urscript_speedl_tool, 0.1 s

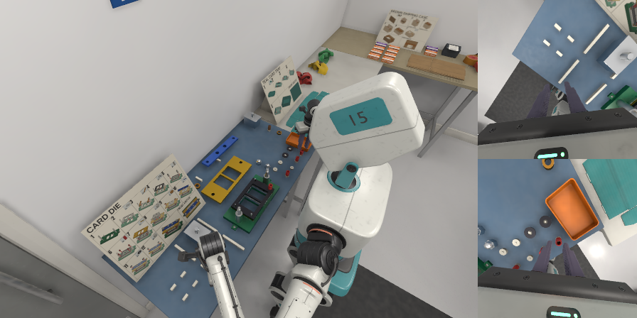R 365 943 927, 0 100 0, 97 0 24, 29. L -64 895 253, 0 100 0, -23 0 97, 38. Base. Camera 1896, 1 75 66, 100 -2 0

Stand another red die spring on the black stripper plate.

speedl(in_tool([0.003, 0.012, 0.069, 0.00, 0.00, 0.00]), a=5) # right
rq_move(198) # right
speedl(in_tool([0.000, 0.000, 0.000, 0.00, 0.00, 0.00]), a=5) # left
rq_move(180) # left
set_base([0.000, 0.000, 0.00])
